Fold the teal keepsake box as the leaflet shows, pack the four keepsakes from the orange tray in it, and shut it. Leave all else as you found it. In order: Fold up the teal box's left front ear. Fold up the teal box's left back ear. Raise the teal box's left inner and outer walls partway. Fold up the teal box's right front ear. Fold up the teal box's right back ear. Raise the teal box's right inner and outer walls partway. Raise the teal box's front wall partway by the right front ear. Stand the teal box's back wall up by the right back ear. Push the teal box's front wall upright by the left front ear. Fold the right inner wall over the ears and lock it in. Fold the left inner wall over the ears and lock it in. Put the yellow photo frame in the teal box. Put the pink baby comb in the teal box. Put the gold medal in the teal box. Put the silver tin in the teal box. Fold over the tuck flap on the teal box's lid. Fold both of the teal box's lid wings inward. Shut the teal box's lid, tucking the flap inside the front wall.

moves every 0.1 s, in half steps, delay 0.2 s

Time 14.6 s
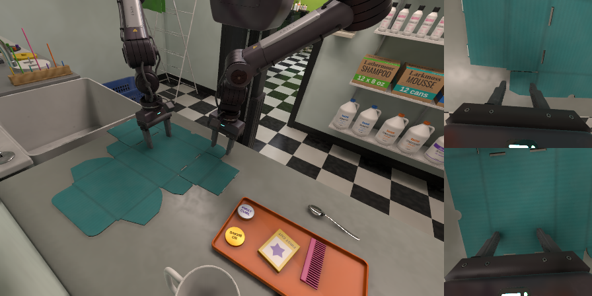C538 R455617403511599493447500415080e425508467 L510614395493600505416491553050e573499383

R501526503 L497500497
hold
hold
L500506500
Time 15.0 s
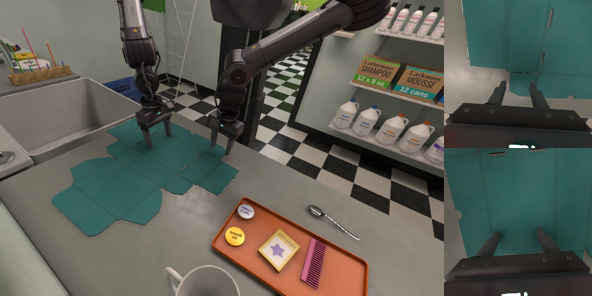C538 R455617403511599493447500415080e425508467 L509614394493600505416491553050e572500383

L500514500
L500516500502502501500
L500514500
L495510502500500500500e499516504
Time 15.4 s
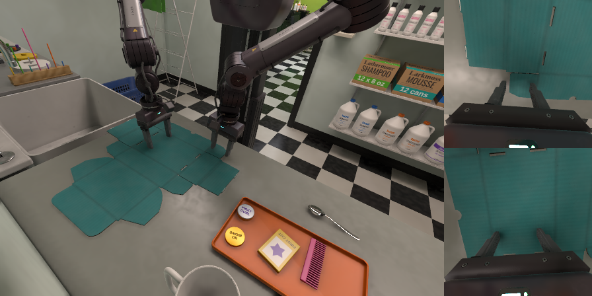C538 R455617403511599493447500415080e425508467 L509616394492600505416491554050e572501383

L486504508e496520505
L481502512e490512503
L481500512
L486498508
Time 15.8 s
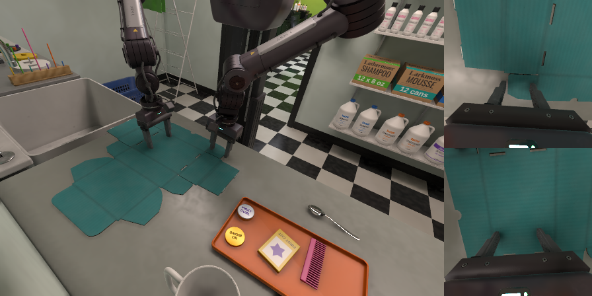C538 R455617403511599493447500415080e425508466 L508617395493600504416492554051e571504384

L486492508
L486484508
L486476508
L483470511
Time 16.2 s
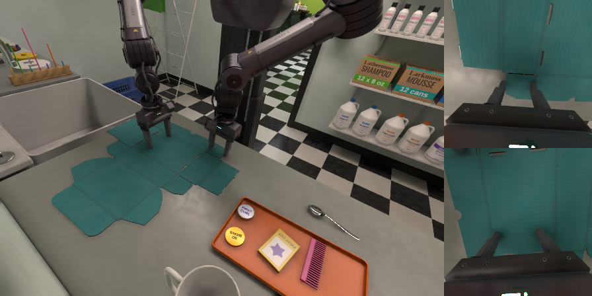C538 R455617403510599493447500415080e425508467 L508616395494600504416493554051e571503384

L478464513
L469460518
L460458526502500505500
L447460533508500512500
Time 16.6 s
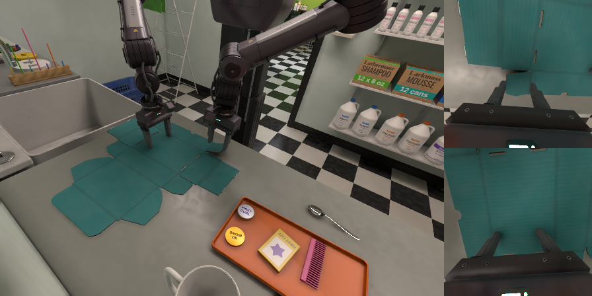C538 R455617403511599493447500415080e425508467 L505608397494600504416493554051e571500383

L438470539514502520500e503496499
L435490542516502525500e504508501
L438510539517500523500
L447530533515500523500
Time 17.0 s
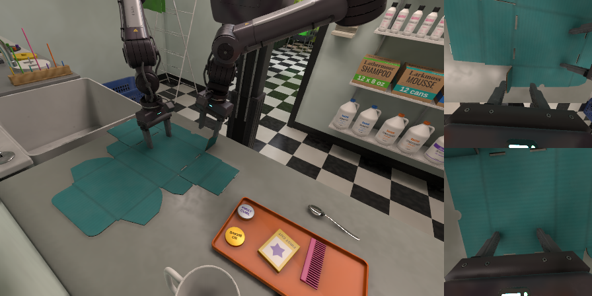C538 R455617403511599493447500415080e425508466 L494600404483598511418480553050e570498383

L458542527513500522500
L468538522514500520500
L480536514511500517500
L488530508507500511500
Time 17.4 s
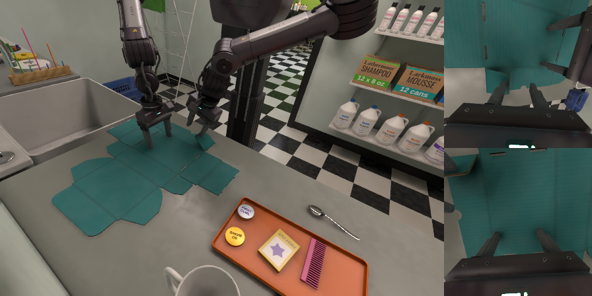C538 R455617403511599493447500415080e425508467 L484607411469593521422462550050e570506385

L494520504
L496510500
L501498498498500499500
L515466489494500493500e508470490
